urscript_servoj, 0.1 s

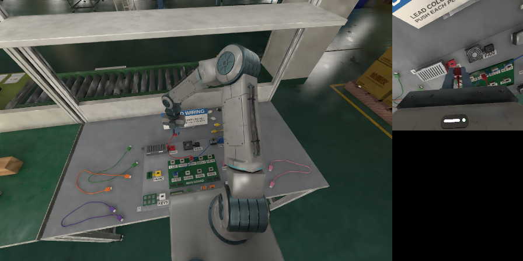R joints 11 48 41 106 -36 46 -114, 513 171 129, -10 3 -99, -31 -95 0, 16. Torso joints 599. Base. Camera -3 138 803, 60 -10 -79, -16 -99 0
servoj([0.1876, 0.8296, 0.7080, 1.8431, -0.6316, 0.8025, -1.9812])
rq_move(217)
set_torso([0.599])
set_base([0.000, 0.000, 0.0000])

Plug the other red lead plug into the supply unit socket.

servoj([0.1843, 0.9398, 0.7564, 1.7569, -0.5866, 0.9120, -2.0963])
rq_move(254)
set_base([0.000, 0.000, -0.0002])
